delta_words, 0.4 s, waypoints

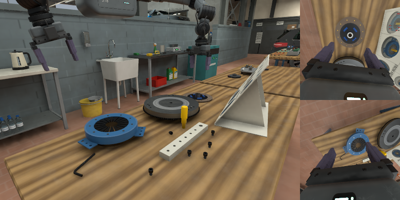R -314 71 624, 18 97 15, 73 -23 65, 94. L 288 165 1038, 0 100 0, 66 0 -75, 94. Base. Camera 1218, -1 33 94, 100 2 0

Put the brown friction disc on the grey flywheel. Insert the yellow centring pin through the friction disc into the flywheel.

R right 143 down 69 away 34 tipaway 11 ccw 15 tipright 15 L right 0
